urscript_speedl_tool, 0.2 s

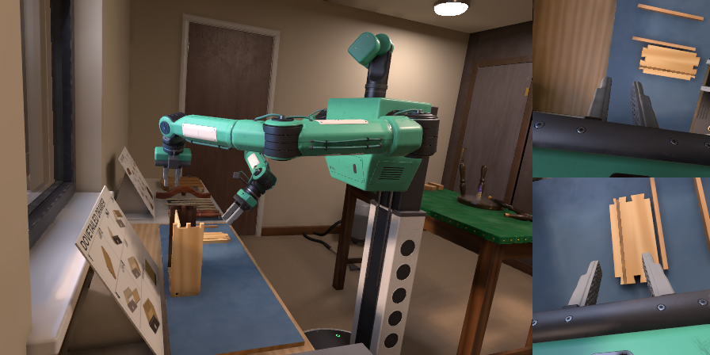R -108 406 1234, -61 75 -25, -37 2 93, 50. L -298 260 1130, -10 94 32, 95 -1 32, 24. Base. Camera 506, 2 19 98, 100 -9 0

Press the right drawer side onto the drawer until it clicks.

speedl(in_tool([0.000, 0.042, 0.038, -0.12, -0.35, 0.07]), a=5) # right
rq_move(138) # right
speedl(in_tool([0.000, 0.000, 0.000, 0.00, 0.00, 0.00]), a=5) # left
rq_move(199) # left
set_base([0.000, 0.000, 0.00])
